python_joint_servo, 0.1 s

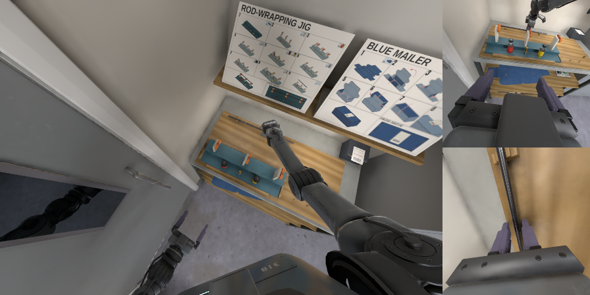R joints 23 13 -2 42 5 -47 -51, 572 -440 36, 29 -28 -91, -65 64 -41, 27. L joints -52 31 -15 120 -16 4 -2, 201 104 201, 60 -68 -42, -75 -66 0, 94. Torso joints 650. Base. Camera 213 -17 957, 34 -11 -93, -31 -95 0
right.servo_j([0.407, 0.221, -0.040, 0.729, 0.094, -0.826, -0.894])
right.gripper.move(0.027)
left.servo_j([-0.904, 0.547, -0.267, 2.090, -0.278, 0.065, -0.035])
left.gripper.move(0.094)
torso.move(0.650)
base.move(0.000, 0.000, 0.000)

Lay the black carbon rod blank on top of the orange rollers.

right.servo_j([0.413, 0.220, -0.043, 0.715, 0.093, -0.817, -0.893])
right.gripper.move(0.008)
